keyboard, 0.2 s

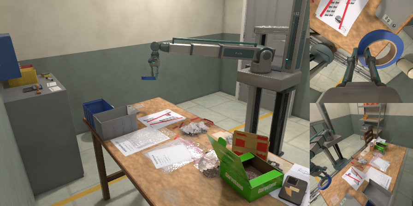R -28 475 1688, -7 97 -24, -94 1 33, 17. Base. Camera 713, -2 38 93, 100 5 0

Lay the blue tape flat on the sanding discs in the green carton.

> x17 B 2 35 4.8
